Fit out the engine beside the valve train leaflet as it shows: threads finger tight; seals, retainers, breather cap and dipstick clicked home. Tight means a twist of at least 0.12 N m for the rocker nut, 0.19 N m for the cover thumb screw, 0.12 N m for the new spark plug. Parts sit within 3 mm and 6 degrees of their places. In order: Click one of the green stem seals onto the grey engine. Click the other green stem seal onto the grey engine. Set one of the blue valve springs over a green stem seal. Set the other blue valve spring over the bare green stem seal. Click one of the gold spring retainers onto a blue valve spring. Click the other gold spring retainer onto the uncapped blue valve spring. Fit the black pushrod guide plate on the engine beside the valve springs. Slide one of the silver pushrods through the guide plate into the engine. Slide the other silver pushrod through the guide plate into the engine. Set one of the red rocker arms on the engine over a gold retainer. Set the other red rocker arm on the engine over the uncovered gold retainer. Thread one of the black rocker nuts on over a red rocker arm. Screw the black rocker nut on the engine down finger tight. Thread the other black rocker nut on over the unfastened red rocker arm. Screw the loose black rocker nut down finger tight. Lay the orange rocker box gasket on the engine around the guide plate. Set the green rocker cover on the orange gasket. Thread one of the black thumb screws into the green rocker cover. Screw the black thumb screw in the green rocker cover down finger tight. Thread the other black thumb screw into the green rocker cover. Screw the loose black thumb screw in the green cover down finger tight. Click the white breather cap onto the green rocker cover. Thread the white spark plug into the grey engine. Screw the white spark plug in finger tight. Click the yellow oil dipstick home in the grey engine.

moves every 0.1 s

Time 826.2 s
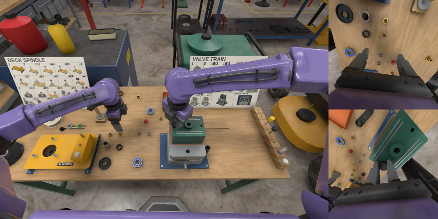C553 R511621322500600500567500426023e586537296 L449647341500600500499500600080e387581286

R499500500500577500500e481470487
R499500500500578500500
R499500500500578500500e478472485
R499500500500577500500
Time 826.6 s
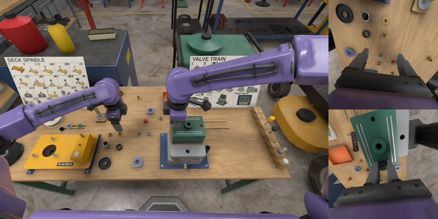C553 R511620322500600500490500401023e580527292 L449647341500600500499500600080e387581286

R499500500500577500500
R499500500500577500500e470473482
R499500500500578500500
R499500500500577500500
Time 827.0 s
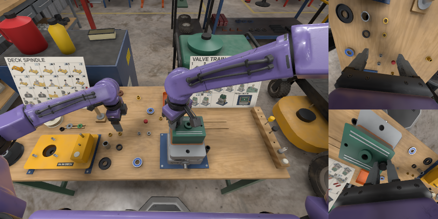C553 R511621322500600500419500441023e571519286 L449647341500600500499500600080e387581286

R499500501500577500500e465479479
R499500501500577500500
R499500501500574500500
R500500501500554500500
